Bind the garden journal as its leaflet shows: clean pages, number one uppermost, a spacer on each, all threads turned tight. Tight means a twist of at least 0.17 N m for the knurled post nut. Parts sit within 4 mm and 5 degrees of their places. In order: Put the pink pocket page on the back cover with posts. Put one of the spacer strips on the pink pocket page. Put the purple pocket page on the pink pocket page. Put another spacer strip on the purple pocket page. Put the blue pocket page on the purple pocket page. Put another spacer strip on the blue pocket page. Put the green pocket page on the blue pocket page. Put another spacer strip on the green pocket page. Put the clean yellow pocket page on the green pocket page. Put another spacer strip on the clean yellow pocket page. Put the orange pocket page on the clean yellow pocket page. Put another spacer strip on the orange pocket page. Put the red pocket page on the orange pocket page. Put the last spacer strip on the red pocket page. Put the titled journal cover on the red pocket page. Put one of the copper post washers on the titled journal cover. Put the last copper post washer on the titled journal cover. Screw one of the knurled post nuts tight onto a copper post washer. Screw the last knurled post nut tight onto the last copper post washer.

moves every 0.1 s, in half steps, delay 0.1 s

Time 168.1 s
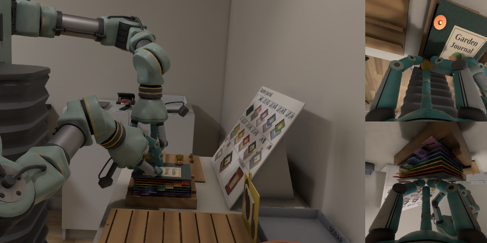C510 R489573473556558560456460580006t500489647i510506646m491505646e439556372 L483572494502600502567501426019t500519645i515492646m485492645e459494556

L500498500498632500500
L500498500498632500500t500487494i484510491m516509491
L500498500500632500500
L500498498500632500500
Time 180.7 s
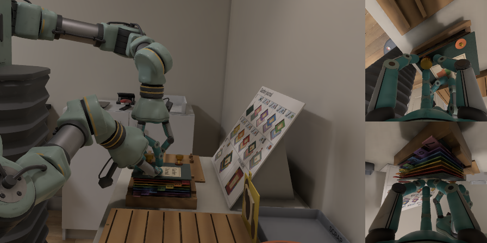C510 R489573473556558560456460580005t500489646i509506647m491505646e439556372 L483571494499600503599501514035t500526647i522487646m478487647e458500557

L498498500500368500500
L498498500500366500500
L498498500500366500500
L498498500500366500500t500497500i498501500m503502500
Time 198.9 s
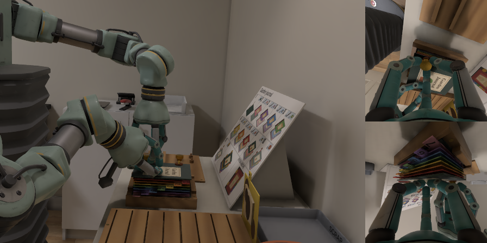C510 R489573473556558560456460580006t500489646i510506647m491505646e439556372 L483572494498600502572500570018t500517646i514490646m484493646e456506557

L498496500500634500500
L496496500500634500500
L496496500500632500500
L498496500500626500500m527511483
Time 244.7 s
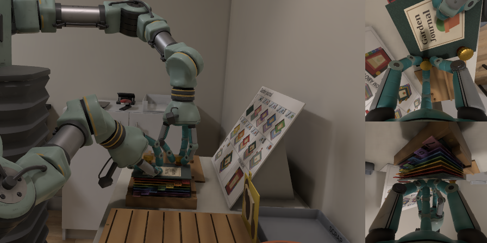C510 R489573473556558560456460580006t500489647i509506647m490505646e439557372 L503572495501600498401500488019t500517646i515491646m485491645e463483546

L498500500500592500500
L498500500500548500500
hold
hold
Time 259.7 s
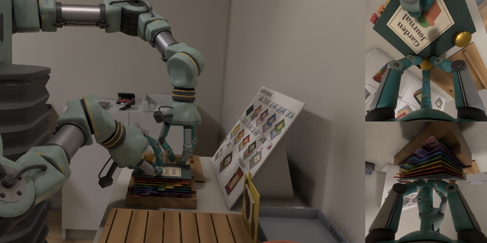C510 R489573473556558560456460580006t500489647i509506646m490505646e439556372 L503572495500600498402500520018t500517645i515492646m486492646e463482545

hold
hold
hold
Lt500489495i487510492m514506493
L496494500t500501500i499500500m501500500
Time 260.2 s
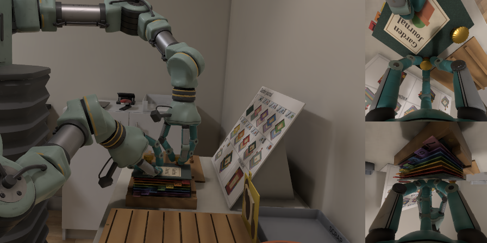C510 R489573473556558560456460580006t500489647i509506646m490505646e439556372 L503572495500600498404500528018t500517645i515491646m486492646e463482545

L496492500t500501500i501499500m499499500
L496492500500498500500t500502500i502499500m498499500
L498492500500486500500t500503499i503499499m498498499
L498496500500466500500t500504500i503499500m498499499
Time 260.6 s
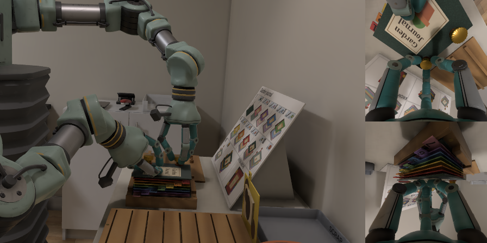C510 R489573473556558560456460580006t500489647i509506646m490505646e439556372 L503572494500600498404500527024t500520646i517490646m482490647e463481545

L498498500500432500500t500502500i503499500m498499499
L498500500500404500500t500501500m497498500
L498500500500384500500t500502501i502499501
L498498500500378500500i502499501m498498501
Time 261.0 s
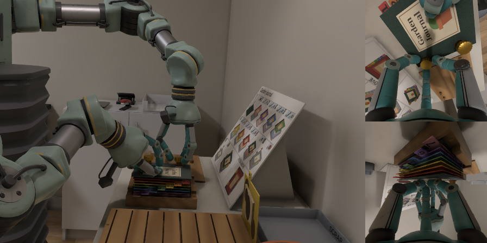C510 R489573473556558560456460580006t500489647i509506646m490505646e439556372 L503571494501600498401500486030t500523645i520489646m480489646e463482545

L496498502500376500500t500502501
L496498502500376500500i501499500
L498500500500374500500t500501500i501499500
L498500500500374500500m499500500
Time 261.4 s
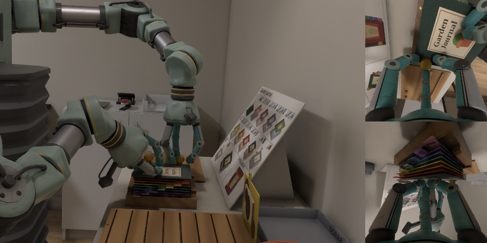C510 R489573473556558560456460580006t500489647i509506646m490505646e439556372 L503572495502600499436500423034t500525646i522488647m478487647e463483546

L498500500500374500500
L498498500500376500500
L498498500500376500500
Rt500495501 L498498500500382500500
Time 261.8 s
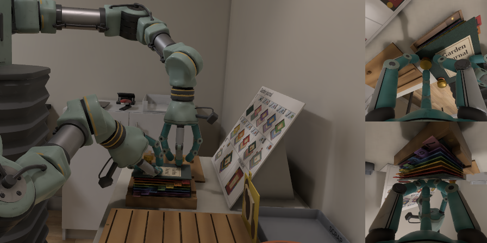C510 R489573473556558560456460580006t500489647i509506646m490505646e439556372 L503572494502600500506500400035t500525646i522487647m478487647e463486547

L498498500500416500500
hold
Rt500495502
hold
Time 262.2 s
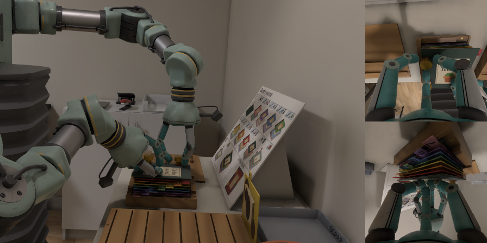C510 R489573473556558560456460580006t500489646i509506646m490505646e439556372 L503572495501600501549500413035t500525646i522487647m478487647e463488547

hold
R498502500t500495503 Lt500496500i496502500m504502500
L498498500t500489500i489506500m511506500
Lt500489500
Lt500497499i495503498m505503498
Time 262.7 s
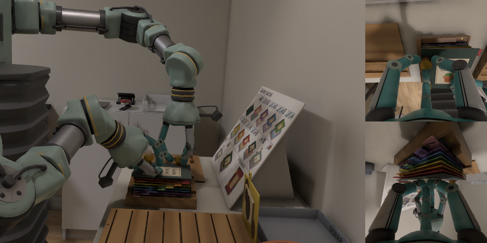C510 R489573473556558560456460580006t500489646i509506646m490505646e439556372 L503572494501600501549500413023t500519647i517490647m483490647e463488547

Lt500491495i487508492m513507492
Lt500483490i477514484m522513484
L498498500t500479488i474515481m526515482
Lt500479488i474515481m526515482
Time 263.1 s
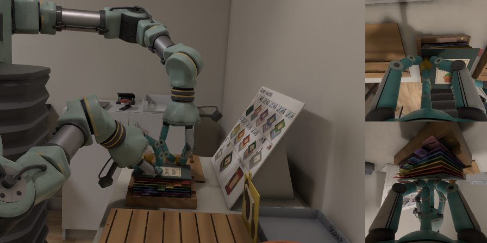C510 R489573473556558560456460580006t500489646i509506646m490505646e439556372 L503572495501600501549500413019t500517646i515491646m485492646e463488547

L498496500500512498500
R498502500 L498496500500526500500
L498496500500536500500i474516482
L498496500500538500500
L496496500500540500500i476518482
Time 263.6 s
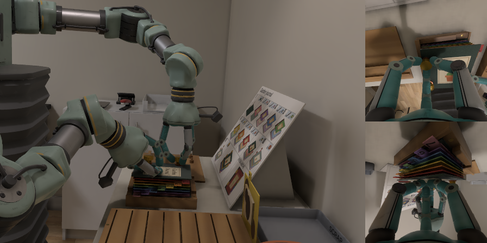C510 R489573473556558560456460580006t500489646i509506646m490505646e439556372 L503572495501600501539500408018t500517645i514490646m484492646e463487547

L496496500500540500500
L496496500500540500500i477518482m528512481
L496496500500540498500
L496496500500540498500
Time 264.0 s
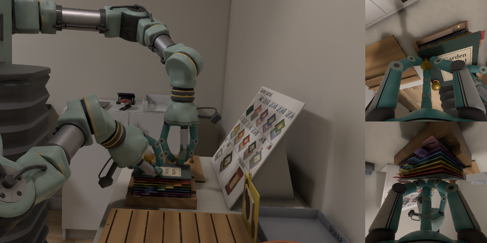C510 R489573473556558560456460580006t500489646i509506646m490505646e439556372 L503572495501600500516500401018t500517645i514490646m484493646e463487547

L496496500500540500500
L498496500500540500500
L498496500500540500500
L496496500500540500500i477519482
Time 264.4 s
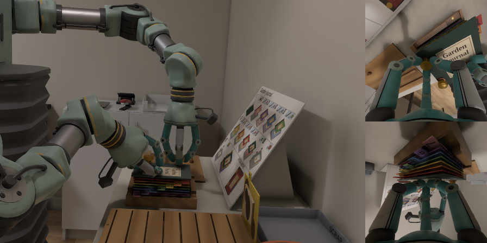C510 R489573473556558560456460580006t500489646i509506646m490505646e439556372 L503572495502600500492500400018t500517645i514490646m484492646e463486547

L496496500500540500500
L496496500500538500500
L498496500500538500500
L498496500500540500500
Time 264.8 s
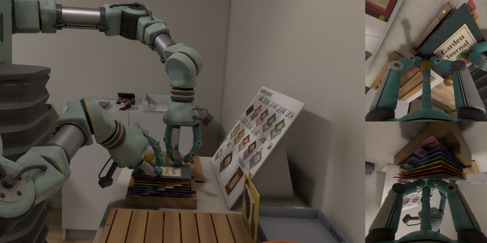C510 R489573473556558560456460580006t500489646i509506646m490505646e439556372 L503572495502600500469500405018t500517645i514491646m484493646e463485546

L498496500500540500500
L498496500500540498500
L496496500500540498500
L496496500500540500500
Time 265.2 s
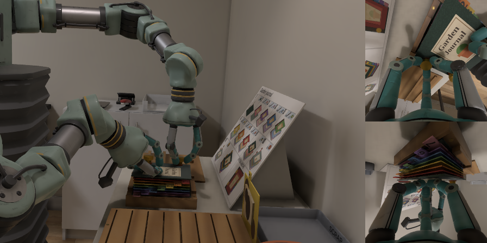C510 R489573473556558560456460580006t500489646i509506646m490505646e439556372 L503572494502600499448500415018t500517645i514491646m484493646e463484546

L498496500500540500500i477519482m528511481
L498496500500540500500
L498496500500540500500
L498496500500540500500
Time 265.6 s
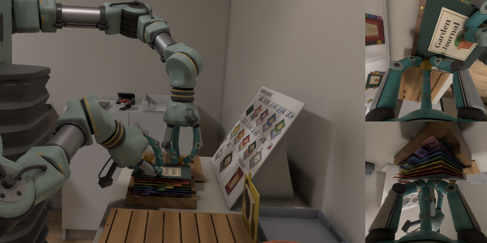C510 R489573473556558560456460580006t500490646i509506646m490505646e439556372 L503572494501600499429500429018t500517645i514491646m484492646e463484546

L498496500500538500500
L498496500500530500500
L498496500500522500500
L496496500500516500500
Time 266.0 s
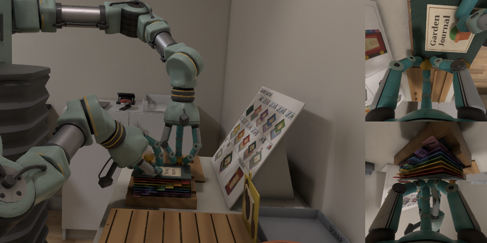C510 R489573473556558560456460580006t500489646i509506646m490505646e439556372 L503572494501600499416500446018t500517645i514491646m484492646e463483546

L496496500498514500500i478520482
L496496500498514500500
L498496500500516500500
L498496500500522500500
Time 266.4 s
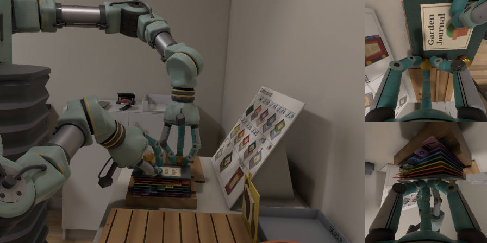C510 R489573473556558560456460580006t500489646i509506646m490505646e439556372 L503572494501600498411500454018t500517645i515491646m485492646e463483546

L498496500500530500500
L498496500500528498500
L498496500500522498500
Rt500494503 L496496500500516500500
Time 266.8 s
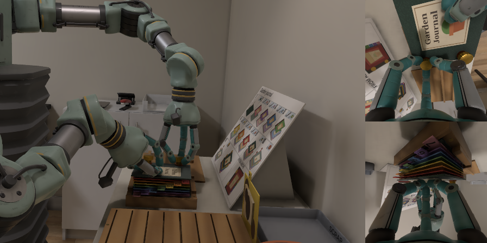C510 R489573473556558560456460580006t500490646i509506646m490505646e439556372 L503572495500600498405500468018t500517645i515492646m485492645e463483546

L498496500500514500500
L498496500500514500500
L498496500500516500500
L498496500500522500500i476518482m527512482
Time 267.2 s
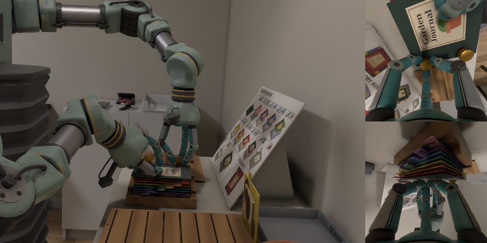C510 R489573473556558560456460580006t500489647i509506646m490505646e439556372 L503572495500600498403500476018t500517645i516492646m485491645e463483545

L498496500500530500500
L498496500500528500500
L498496500500524500500
L498496500500518498500
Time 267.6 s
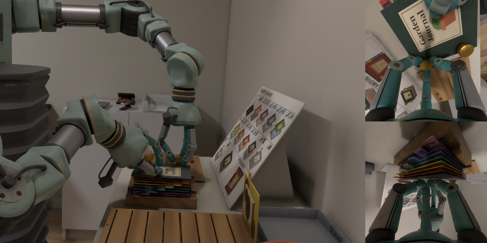C510 R489573473556558560456460580006t500490647i509506646m490505646e439556372 L503572495500600498400500490018t500517645i514491646m484493645e463483545

R498502500 L498496500500516498500
L498496500500514500500t499479488i479521482m529509482
Rt500494502 L498496500500514500500
L498496500500514500500
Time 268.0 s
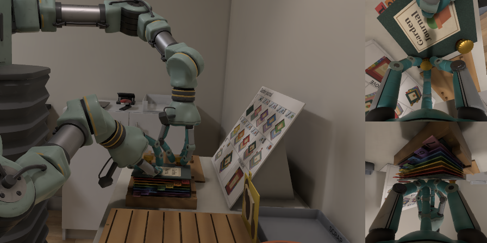C510 R489573473556558560456460580006t500489647i509506646m490505646e439556372 L503572494500600498400500500018t500517645i514490646m484494645e463482545

L498496500500514500500t499479488i480522482m530507482
L498496500500514500500
L498496500500514500500
L498496500500514500500
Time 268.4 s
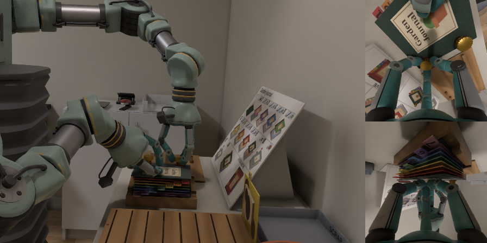C510 R489573473556558560456460580006t500489646i509506646m490505646e439556372 L503572495500600498400500507018t500517645i514490646m484494645e463482545

L498496500500516500500t499479488i480523482m530507482
L498496500500516498500
L498496500500514498500
L498496500500514500500
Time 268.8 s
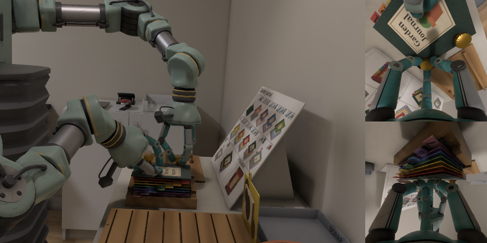C510 R489573473556558560456460580006t500489646i509506646m490505646e439556372 L503572495500600498401500515018t500517645i514490646m484494645e463482545

L498496500500514500500t499479488i480524482m530506482
L498496500500514500500
L498498500500500500500
hold
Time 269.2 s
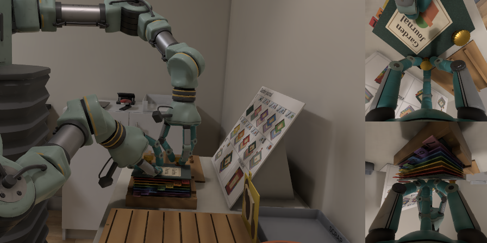C510 R489573473556558560456460580006t500489646i509506646m490505646e439556372 L503572495500600498403500523018t500517645i514490646m484494645e463482545

Lt499479488i481525482m531505482
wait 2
Lt499480489i480521483m528508483
Lt500491496i491509495m513504495
Lt500501500i500500501m500499500
Lt500502500i502500500m499499500
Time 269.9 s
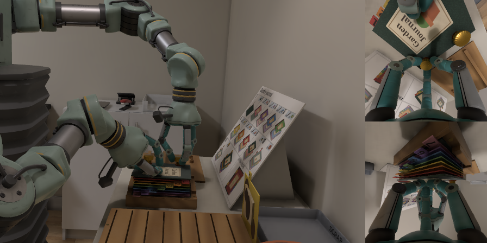C510 R489573473556558560456460580006t500489646i509506646m490505646e439556372 L503572495499600498402500520019t500518646i514490646m483494646e463482545

Lt500502500i503499500m498498500
Lt500503499i504499499m498498499
Lt500503500m498497500
Li503499500m498498500
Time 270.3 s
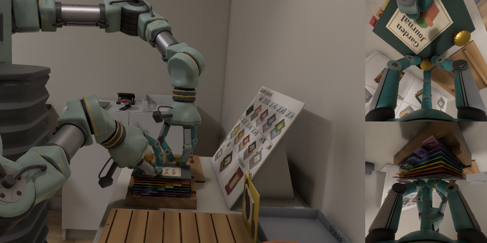C510 R489573473556558560456460580006t500489646i509506646m490505646e439556372 L503572494499600498402500521026t500521645i517488646m481492646e463482544

Lt500502501i503499501m498497501
Lt500502501i503499501
Rt500493502i502501500m499501500 Lm499497501
R498494498t500488502i505502500m496503500 Lt500502500
R496484494t500487502 Li501500500
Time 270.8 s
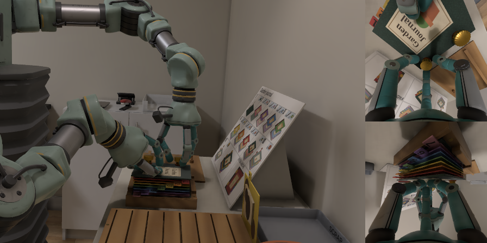C510 R489573473556558560456460580007t500489646i510506646m490506646e439556372 L503573494499600498402500521033t500524647i521487647m479488647e463482544

R490468478 Lt500501500
R481456462t500492502m498501500 L498496500
R473446449t500501500 L498484500m499500500
R469442443t500506499 L496464500
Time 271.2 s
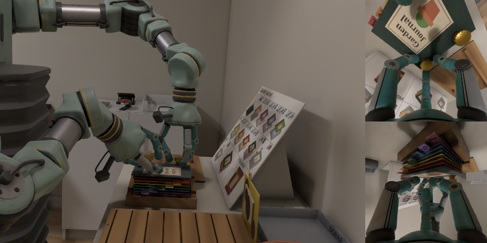C510 R487568469555558560456460580021t500476648i514508646m486508646e440554369 L503572495499600498402500521034t500526646i522487647m479488647e463482545

R471448449t500507498 L492440510
R477458461 L487422524
R485474476 L477418551
R492484486 L468428575
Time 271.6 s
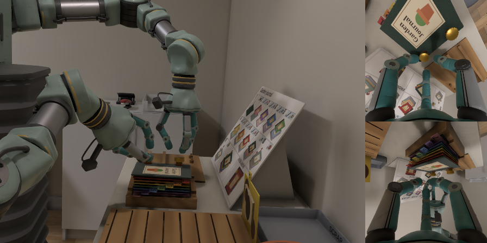C510 R483560460555558560456459580017t500483647i514508647m486508646e439549361 L502563497500600498402500521035t500526646i522487647m478488647e462476547

L458438593
L456444601
L456446599
L458450593
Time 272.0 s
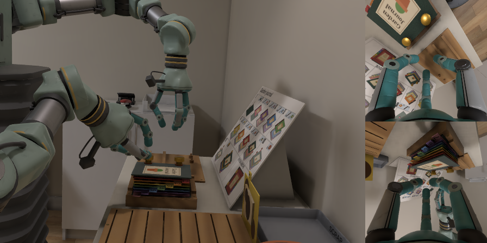C510 R482559459555558560456460580017t500483646i514508647m486508646e439547359 L496552512500600498402500521035t500526646i522487647m478488647e454467561

L466458575
L473468557
L483480534
L490488518
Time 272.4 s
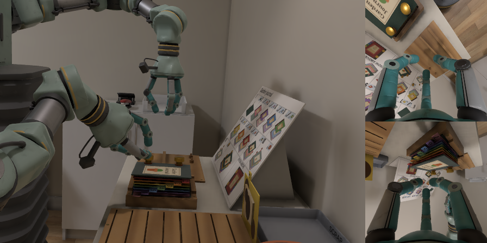C510 R482559459555558560456460580017t500483646i514508647m486508646e439547359 L491545525500600498402500521035t500526646i522487647m478488647e444463572

L494492508
hold
hold
hold
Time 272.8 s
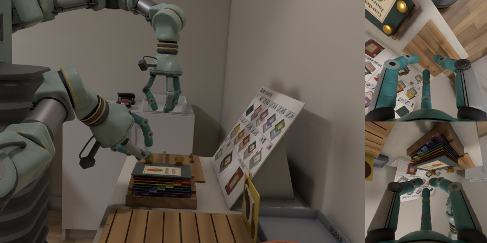C510 R483559459555558560456460580017t500483646i514508647m486508646e439547359 L490544527499600498402500521035t500526646i522487647m478488647e442462574

hold
hold
hold
hold
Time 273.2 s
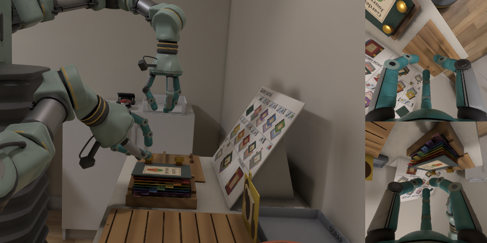C510 R482559459555558560456460580017t500483646i514508647m486508646e439547359 L490544527499600498402500521035t500526646i522487647m478488647e442462574

hold
hold
hold
hold
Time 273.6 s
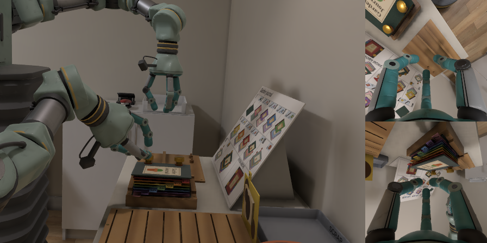C510 R482559459555558560456460580017t500483646i514508647m486508646e439547359 L490544527499600498402500521035t500526646i522487647m478488647e442462574

done
